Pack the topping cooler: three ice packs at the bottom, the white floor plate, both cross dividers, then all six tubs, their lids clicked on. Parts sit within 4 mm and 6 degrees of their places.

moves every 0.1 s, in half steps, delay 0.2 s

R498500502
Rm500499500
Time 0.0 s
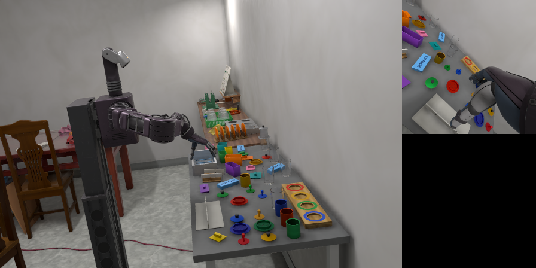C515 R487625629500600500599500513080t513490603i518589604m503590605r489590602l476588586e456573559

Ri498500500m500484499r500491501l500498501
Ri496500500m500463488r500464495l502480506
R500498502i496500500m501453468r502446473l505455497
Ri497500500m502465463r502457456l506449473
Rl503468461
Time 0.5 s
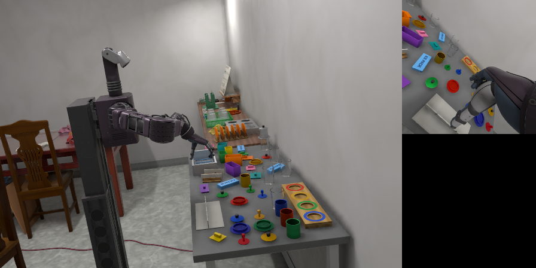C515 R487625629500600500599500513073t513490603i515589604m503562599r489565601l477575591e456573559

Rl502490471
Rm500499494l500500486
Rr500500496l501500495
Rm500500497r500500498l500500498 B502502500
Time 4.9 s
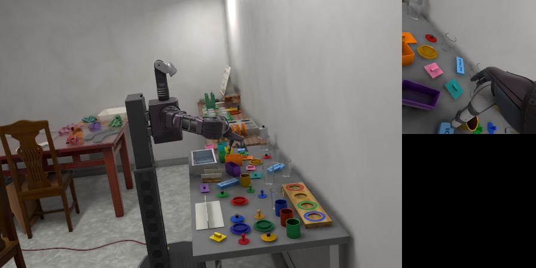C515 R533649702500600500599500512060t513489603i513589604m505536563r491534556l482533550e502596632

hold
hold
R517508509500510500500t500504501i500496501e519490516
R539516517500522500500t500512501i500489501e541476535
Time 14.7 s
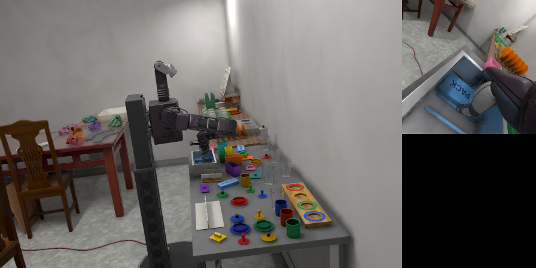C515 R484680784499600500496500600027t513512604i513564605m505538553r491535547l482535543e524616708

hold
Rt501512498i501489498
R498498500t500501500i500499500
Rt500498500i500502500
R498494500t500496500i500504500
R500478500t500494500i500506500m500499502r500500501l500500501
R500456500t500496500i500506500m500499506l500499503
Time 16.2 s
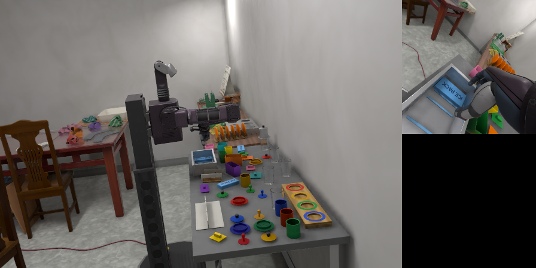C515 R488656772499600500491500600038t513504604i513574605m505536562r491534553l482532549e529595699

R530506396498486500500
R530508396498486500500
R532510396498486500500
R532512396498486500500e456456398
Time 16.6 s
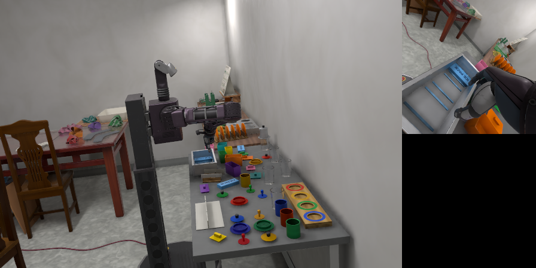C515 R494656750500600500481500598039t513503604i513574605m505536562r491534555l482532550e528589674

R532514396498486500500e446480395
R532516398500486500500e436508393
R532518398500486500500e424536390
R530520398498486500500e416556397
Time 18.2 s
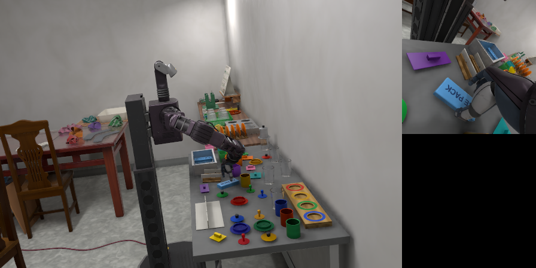C515 R515676683500600500453500588038t513504604i513574605m505536562r491534555l482532550e490597624

hold
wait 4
R500498504
hold
hold
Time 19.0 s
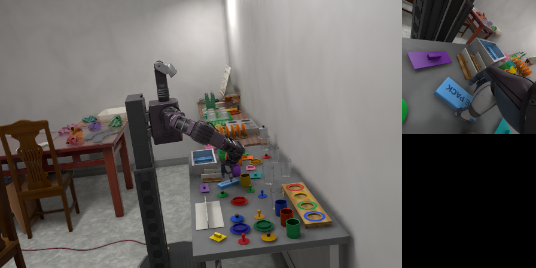C515 R515677683500600499453500588038t513504604i513574605m505536562r491534555l482532550e490598624

hold
R502514502
R502530504502500498500t500505500i500495500
R502534504
R500526502
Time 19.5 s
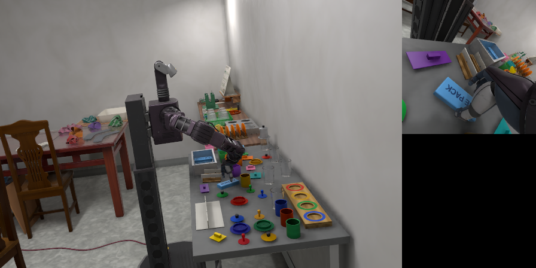C515 R515677683500600499453500588038t513504604i513574605m505536562r491534555l482532550e491598624

R498514502t500504500i500495500
Ri500495500
Rt500504500i500495500
Rt499500500i500499500
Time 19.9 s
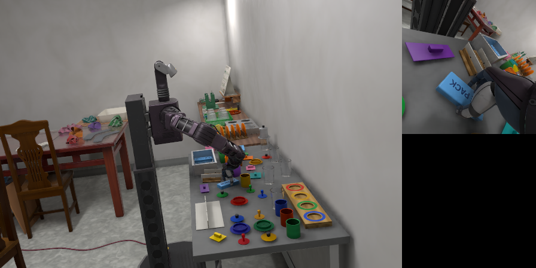C515 R515683684501600500453500588031t513509604i513569605m505536562r491534555l482532550e493600625

Rt500508499i500492499m500500499r500500499
Rt501516498i501484497m500500497r500500497l501500498
R500496502t502522496i502479495
R500490502m500500497
R500474502t502523496i503478495m500500497r500500498l501500498e496482496
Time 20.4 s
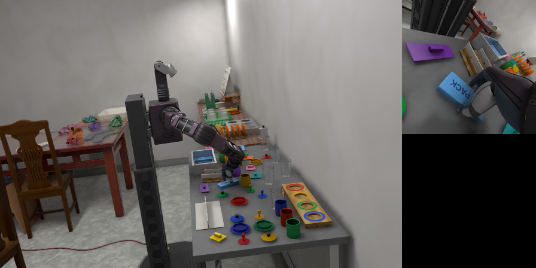C515 R515683684501600500453500588027t513511604i512565605m505536560r491534554l482532549e493600625

R500454504r500500498e489478491
R497430518500504500500m500500497r500500498l500500498e481474486
R493414534500510500500
R491416560500518500500m500500498r500500498l500500498
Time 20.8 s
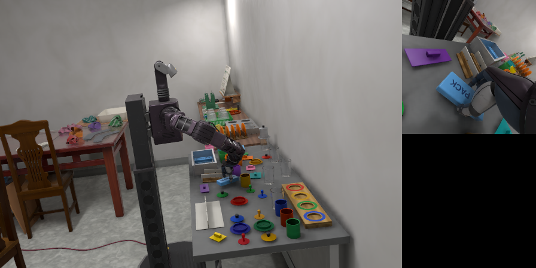C515 R515677684501600500453500588026t513512605i513565605m505536557r492534551l483533547e492598624

R490426579500524502500m500500498r500500498
R489432589500526502500
R487436589500526500500e536468525
R488444579500524500500m500501499r500501499l500501499
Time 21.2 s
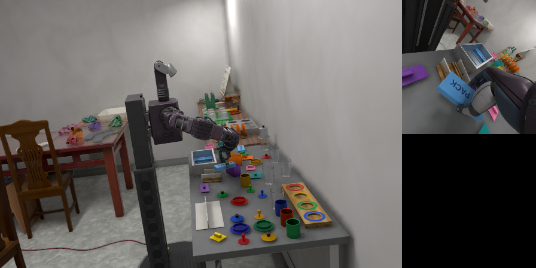C515 R513660697501600500465500594026t513512605i513565605m505537554r492534549l482533545e491593624

R489450569500522500500
R492464552502516502500
R493476536502510502500
R497488518500506500500r500501499l500501499
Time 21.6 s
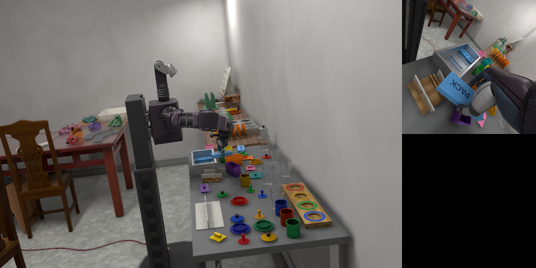C515 R511649712501600500481501598026t513512605i513565605m505537553r492535548l482533544e499586629

R497494508
hold
hold
R500500502
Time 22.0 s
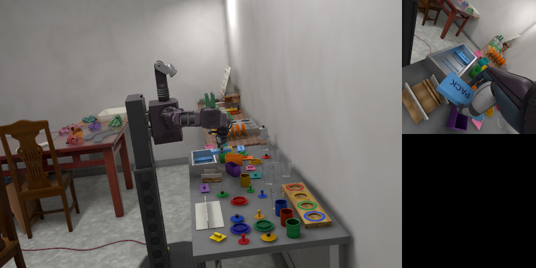C515 R511647715501600500484500599026t513512605i513565605m505538553r492535547l482534543e501584631

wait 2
B498503500
B494513500
B488526500
B482539500
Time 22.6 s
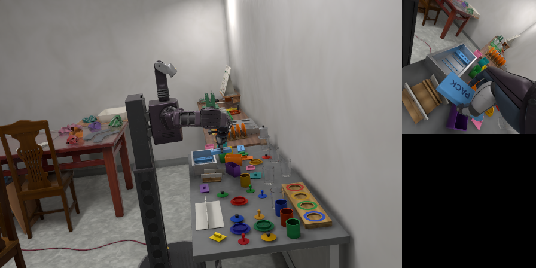C515 R511647715501600500484500599026t513512605i513565605m505538553r492535547l482534543e501584632

B478548500
B476553500
B475553500
B476549500
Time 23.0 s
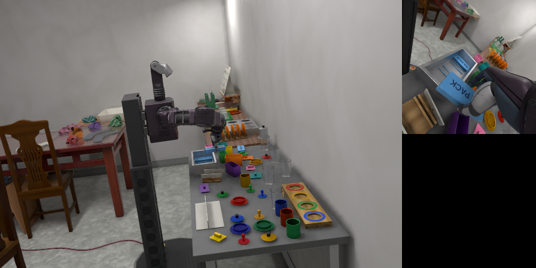C515 R502647730501600500484500599026t513512605i513565605m505538553r492535547l482534543e493584646

B480543499
B485532499
B491519500
hold
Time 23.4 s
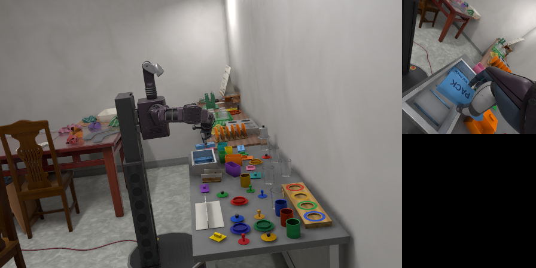C515 R489647750501600500484500599026t513512605i513565605m505538553r492535547l482534543e479584665

hold
hold
hold
hold
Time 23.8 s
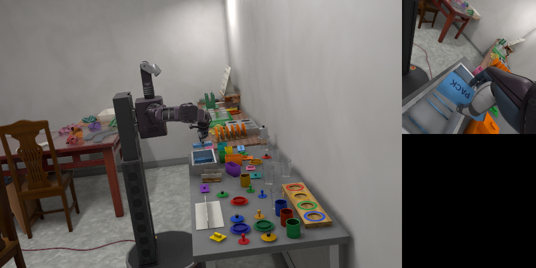C515 R486647754501600500484500599026t513512605i513565605m505538553r492535547l482534543e476584670

R498498506500500500500
hold
hold
hold
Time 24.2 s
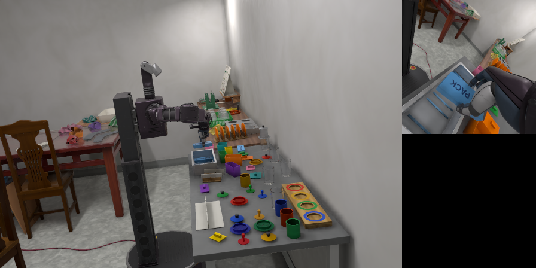C515 R487647754501600500484500599026t513512605i513565605m505538553r492535547l482534543e477584670

hold
hold
R498506502e498508498
R498522502e498524498
R500540502e498538500
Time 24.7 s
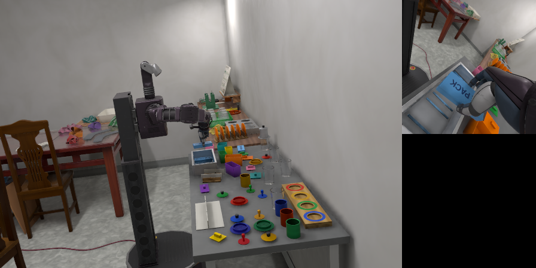C515 R487647754500600500484500599026t513512605i513565605m505538553r492535547l482534543e477585670

R500548502e500548500
R500546502e500544500
R498538502e498540498
R498524502e496530498
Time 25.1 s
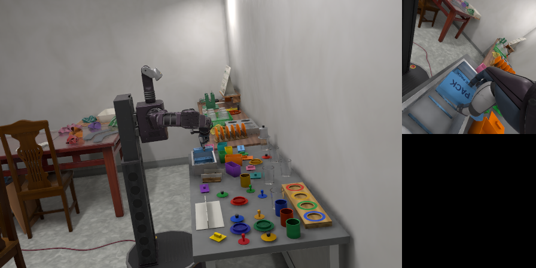C515 R487655754500600500484500599026t513512605i513565605m505538553r492535547l482534543e477591670

hold
hold
hold
hold
